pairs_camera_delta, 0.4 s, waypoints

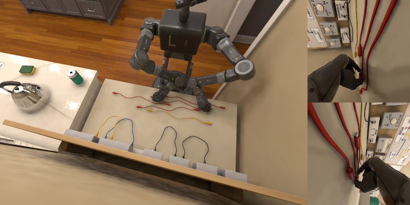R 2 -38 1117, -75 13 65, -25 85 -46, 7, tips 12 31 124, 15 63 125, 7 43 74, -10 40 66, -21 40 59. L 392 42 1063, 78 45 44, 24 -86 46, 8, tips 12 -31 124, 15 -64 126, 7 -43 74, -10 -40 66, -21 -39 60. Base. Camera 1013, -4 -41 -91

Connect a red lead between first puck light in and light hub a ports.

R: position x=-1 y=+0 z=+2 rotation rx=+0.0 ry=+0.2 rz=-0.1 grip=-7 thumb thumb_x=+3 thumb_y=+5 thumb_z=+1 index index_x=+1 index_y=-6 index_z=+0 middle middle_x=+0 middle_y=+0 middle_z=+0 ring ring_x=+0 ring_y=+0 ring_z=+0 little little_x=+0 little_y=+0 little_z=+0 | L: position x=+1 y=+1 z=+2 rotation rx=+0.2 ry=-0.1 rz=+0.0 grip=-8 thumb thumb_x=+3 thumb_y=-6 thumb_z=+0 index index_x=+1 index_y=+8 index_z=+0 middle middle_x=+0 middle_y=+0 middle_z=-1 ring ring_x=+0 ring_y=+0 ring_z=+0 little little_x=+0 little_y=+0 little_z=+0 | base forward=+0 left=+0 turn_left=+0.0
